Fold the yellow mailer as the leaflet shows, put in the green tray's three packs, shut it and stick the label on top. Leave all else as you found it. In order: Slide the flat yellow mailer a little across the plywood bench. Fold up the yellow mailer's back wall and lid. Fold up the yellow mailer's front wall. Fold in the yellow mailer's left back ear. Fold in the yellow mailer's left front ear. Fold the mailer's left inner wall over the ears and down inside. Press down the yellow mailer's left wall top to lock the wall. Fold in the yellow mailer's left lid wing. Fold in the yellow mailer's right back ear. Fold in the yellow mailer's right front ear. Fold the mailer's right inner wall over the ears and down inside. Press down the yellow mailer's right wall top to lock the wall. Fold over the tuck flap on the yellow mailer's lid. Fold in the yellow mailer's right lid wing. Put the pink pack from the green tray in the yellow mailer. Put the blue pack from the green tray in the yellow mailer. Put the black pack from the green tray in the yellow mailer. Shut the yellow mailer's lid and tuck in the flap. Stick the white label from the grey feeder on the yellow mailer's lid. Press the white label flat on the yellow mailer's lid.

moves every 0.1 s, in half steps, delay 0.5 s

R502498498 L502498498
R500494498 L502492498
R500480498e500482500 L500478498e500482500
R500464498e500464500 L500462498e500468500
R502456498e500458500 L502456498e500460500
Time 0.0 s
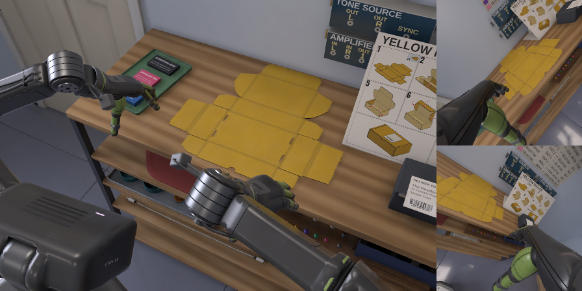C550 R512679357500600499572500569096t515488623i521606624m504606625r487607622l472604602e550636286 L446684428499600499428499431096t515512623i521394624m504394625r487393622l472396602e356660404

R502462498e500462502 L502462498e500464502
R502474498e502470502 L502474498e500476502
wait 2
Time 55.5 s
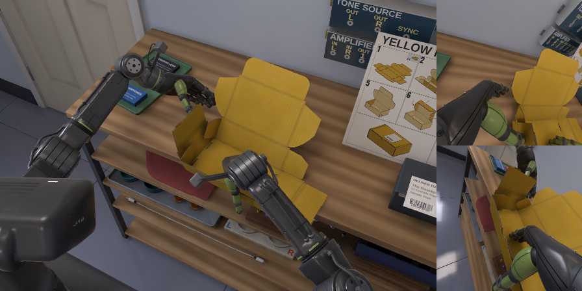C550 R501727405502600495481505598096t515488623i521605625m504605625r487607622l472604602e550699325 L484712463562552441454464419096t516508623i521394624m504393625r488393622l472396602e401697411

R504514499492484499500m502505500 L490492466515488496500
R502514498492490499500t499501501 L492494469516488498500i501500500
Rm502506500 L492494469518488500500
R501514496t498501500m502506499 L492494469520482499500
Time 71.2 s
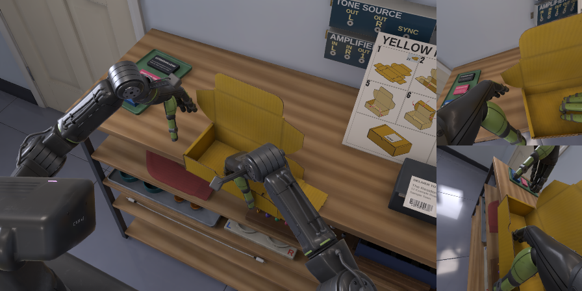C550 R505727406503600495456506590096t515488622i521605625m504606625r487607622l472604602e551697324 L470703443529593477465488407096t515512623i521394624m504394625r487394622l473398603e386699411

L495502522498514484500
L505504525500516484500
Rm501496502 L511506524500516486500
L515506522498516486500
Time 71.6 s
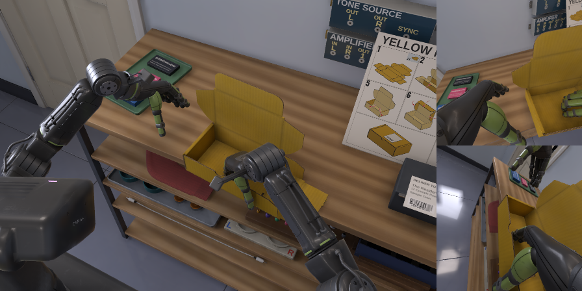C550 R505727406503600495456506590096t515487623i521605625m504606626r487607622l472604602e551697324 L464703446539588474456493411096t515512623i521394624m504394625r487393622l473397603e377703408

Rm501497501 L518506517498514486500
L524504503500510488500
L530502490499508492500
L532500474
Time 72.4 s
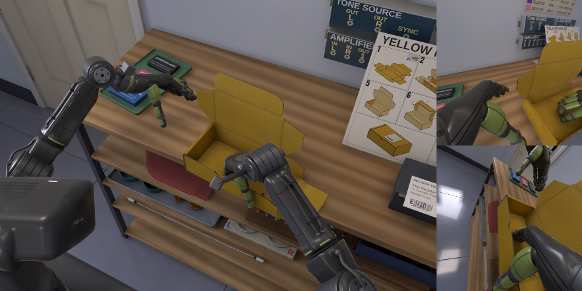C550 R505727406503600495456505590096t515487623i521605625m504606625r487607622l472604602e551698324 L469705453551577462437503422096t515512623i521394624m504394625r487393622l473397603e382706407

Rm500498501 L495500435501482490500
L517494436503480490500
Rm500500502 L536486442504478488500
L552482454506478489500i502503501
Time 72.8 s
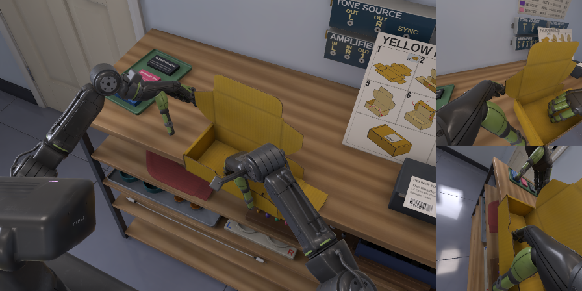C550 R505727407503600495456506590096t515488623i521605625m504606625r487607622l472604602e551697324 L471705445553576463439505421096t515512623i521394624m504393625r487393622l473397603e378711404

L563482468505480491500i503503501
Rm499501501 L569484483505482491500i503503501
L571490497507482491500i504503501
L569496511507484493500
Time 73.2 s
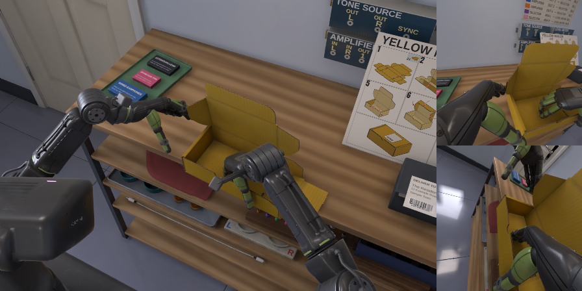C550 R504727406503600495456506590096t515488623i521605625m504605625r487607622l472604602e551698324 L470705434562573472450509414096t515512623i519392623m504393625r487393622l473397603e372717399

Rm499501500 L560502520505486495500
L534502515503492496500i501499500
Rm499501500 L506500499
L474500470i499498499
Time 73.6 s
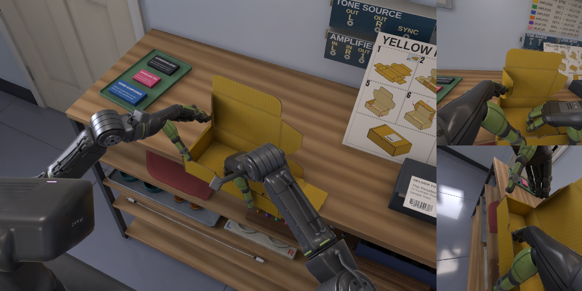C550 R504727406503600495456506590096t515488623i521605625m505605626r487607622l472604602e551697324 L485701427572568488468517407096t515512623i520395624m504393625r487393622l473397603e387723396

L450500451502502502500i499498499
L445498456505510509500i498498499e443496503
L447498471510520517500e439476516
Rm499501501 L448498479512522520500e441470518
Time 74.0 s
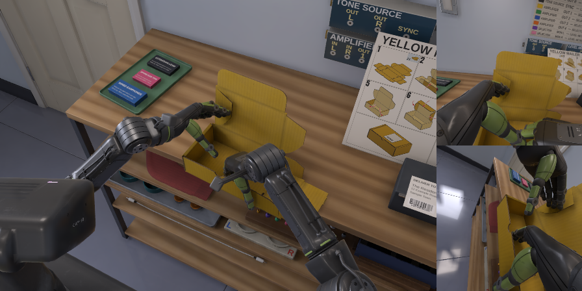C550 R505727406503600495456506590096t515488623i521605625m505606625r487607622l472604602e551698324 L495701430575566496477520405096t515512623i523397625m504394625r487393622l473397603e395724395

L452498482510520517500e448472513
L471498488505512511500
hold
Rm499501501
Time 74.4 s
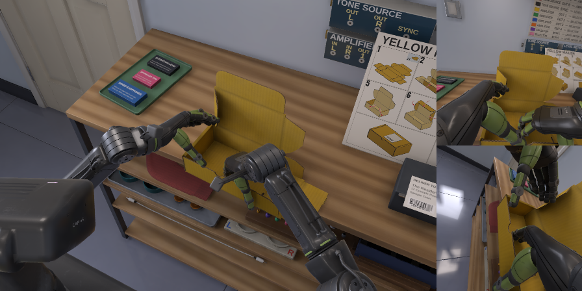C550 R504727406503600495456506590096t515488623i521605625m504606625r487607622l472604602e551698324 L486701422574567495474522406096t515512623i522395624m504394625r487393622l472397603e387725394

hold
hold
hold
hold
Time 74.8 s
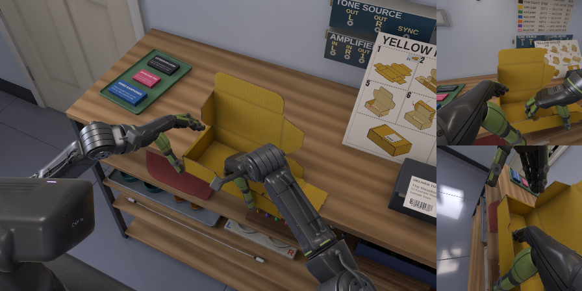C550 R504727406503600495456506590096t515488623i521605625m504606625r487607622l472604602e551697324 L476701418564576491459525412096t515512623i521394624m504393625r487393622l472397603e376720397

Rm498502501
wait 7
Rm499502500
hold
hold
hold
Rm499502501
hold
hold
Rm499503501
hold
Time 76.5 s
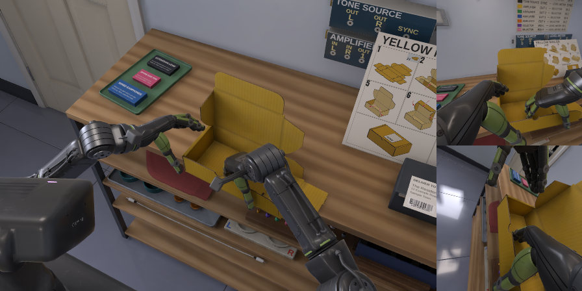C550 R504727406503600495456506589096t515488623i521605625m504606626r487607622l472604602e551697324 L476701418564576491458524412096t515512623i521394624m504393625r487393622l472397603e376720397

hold
Rm499503500
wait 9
R501470490
R503428480
R505406478498502500500m500499500e515446506
R510414473498508502500m501498500e516454498 L499496496502502502500
R518442472499518506500m501498500 L503494496500510512500
R522472475501528508500t500499500 L504492497501520522500
R527490475501534510500m500499500 L506492497501524526500
R529494476501536510500 L506492497501522526500
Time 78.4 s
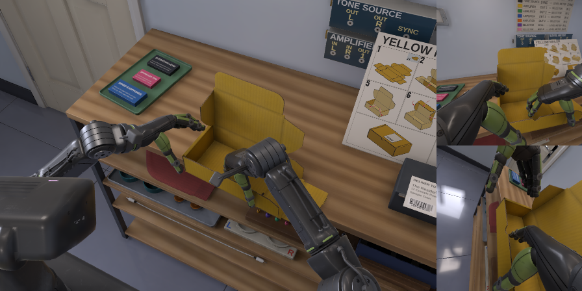C550 R505720404504600493456508589096t515488623i521605625m503609626r487607622l472604602e552694325 L476702419564576491458524412096t515512623i521394624m504393625r487393622l472397603e376720397

R531494476501534510500 L507490495503522525500
R529494476501534508500 L506490497503524525500
R529494478501534508500 L509496495505526523500
R529492480501534510500 L511500495510526519500
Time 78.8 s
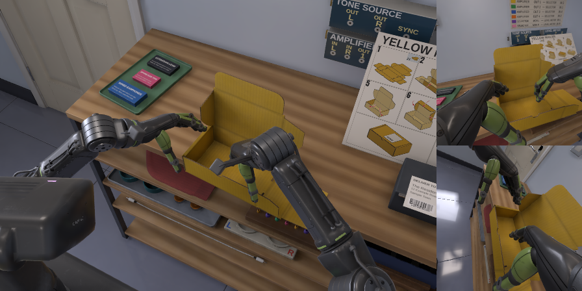C550 R508707399499600493468506595096t515488623i521605625m504607626r487607622l472604602e556688322 L477701418556582486449520416096t515512623i521394624m504393625r487393622l472397603e378716401

R535496480502532512500 L513504496512526518500
R543500479506528515500 L515506496514526518500
R555506479514522518500 L515508496514528516500
R567510479519516523500 L515508496514528516500
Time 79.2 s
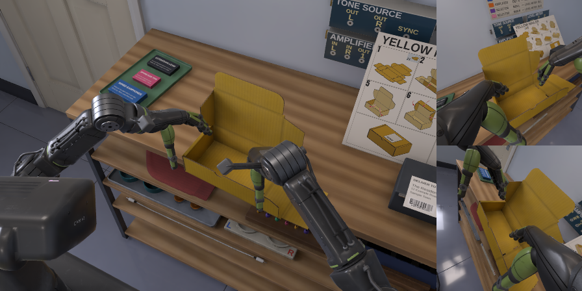C550 R515706393489599496497504600096t515487623i521605625m504607626r487607622l472604602e560689311 L478700417533592479430508429096t515512623i521394624m504393625r487393622l472397603e386705408

R572514477521514525500 L515506496514528516500
R571514479521514525500 L514506498514528516500
R571514481521514525500e500488409 L512508500514526516500
R565512482521514523500 L510514499512526516500
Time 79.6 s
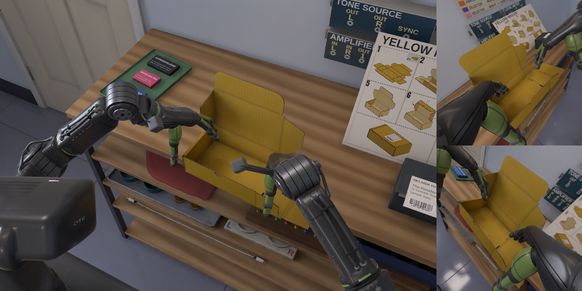C550 R522706390480598502518502598096t515487623i521605625m504607626r487607622l472604602e562690304 L480701417517597482418504443096t515512623i521394624m504393625r487393622l472397603e390701410

R538506489514510514500 L510534499509520511500
R510500497 L512558500505512507500
L508580501
L502586502
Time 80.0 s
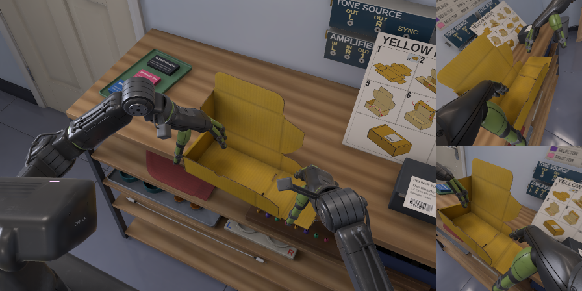C550 R537709386464591520531492595096t515487623i521605625m504607626r487607622l472604602e564691282 L483704417502599490407498463096t515512623i521394624m504393625r487393622l472397603e396697412

L498554502
L498516500
hold
hold
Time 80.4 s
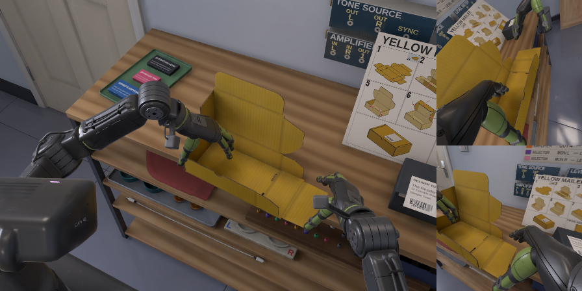C550 R547711384455584532539486591096t515487623i521605625m504607626r487607622l472604602e563689271 L485712417491600497403491477096t515512623i521394624m504393625r487393622l472397603e400697411

hold
hold
L496496499
R496496499
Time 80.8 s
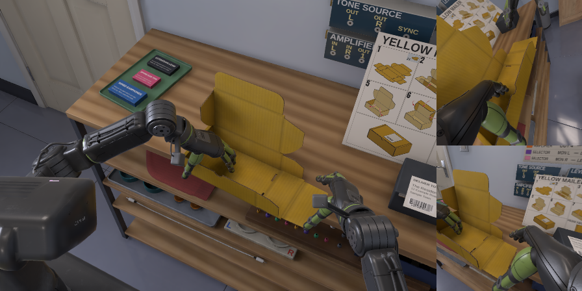C550 R546711384456584532538486591096t515487623i521605625m504607626r487607622l472604602e563689271 L486724417491600497403491477096t515512623i521394624m504393625r487393622l472397603e397703409

hold
R496498499
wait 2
Rt505503501i500503499
Rt532522502i501512495m500508499r500503499
Rt556553490i503528484m500519495r499512496l498504497
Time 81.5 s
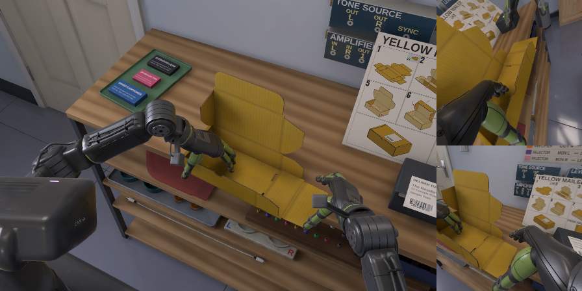C550 R546711384456584532538486591096t515487623i521605625m504607626r487607622l472604602e563689272 L486724417491600498403491477096t515512623i521394624m504393625r487393622l472397603e397703409

Rt554579470i505532477m500533487r497524488l494507495
Rt519589454i504524481m501536480r496527484l491513489
Rt486569460i502510490m501521487r497519487l490516486
Ri501504496m500511491r498510492l494511489
Rt485512494i501500500m500502498
Rt494499505i501493507m500481512r500492506l499501499
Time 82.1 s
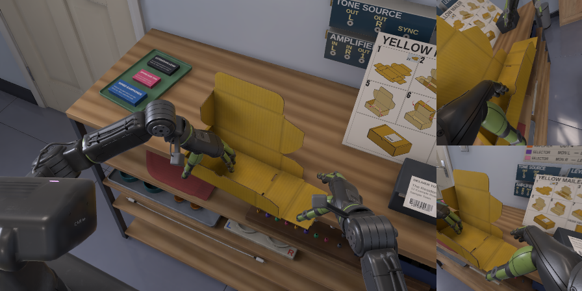C550 R546711384456584532538486591094t547507625i522618619m504615624r487611620l472605602e563689272 L486724417491600498403491477096t515512623i521394624m504393625r487393622l472397603e397703409

Rt494489512i503488511m500423516r503446518l502478512
Rt487483516i502475518m501395479r506405492l510436507
Rt478481512i502482512m501418443r506413452l516421475
Rt483487507r504453443l512446454
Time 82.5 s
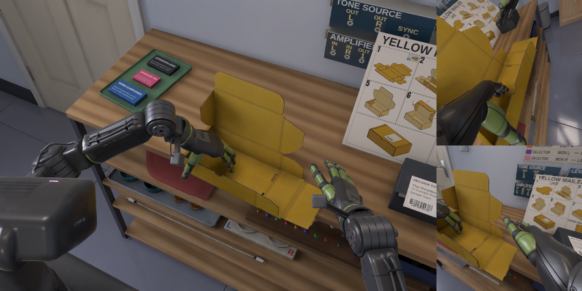C550 R546711384456584532538486591030t563600576i526641600m504648607r483638604l462618591e563689272 L486724417491600498403491477096t515512623i521394624m504393625r487393622l472397603e397703409

Rt489495500i500491504l507483458
Rt496497501m500501493l503500481
Rt499497501r500501494
R504510519498500502500r500501495l501500498 L498504500
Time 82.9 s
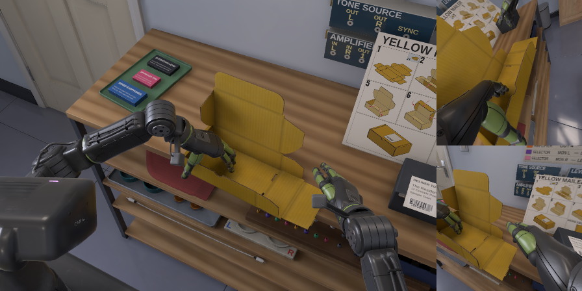C550 R546711384456584532538486591000t551592588i529628612m504574621r487583620l466591604e563689272 L486724417491600498403491477096t515512623i521394624m504393625r487393622l472397603e397703409

R511534554494500503500l500500499 L496514499
R512550576492500503500 L496524501
R505552581492502501500 L496526501
R485544569494502501500 L496520499
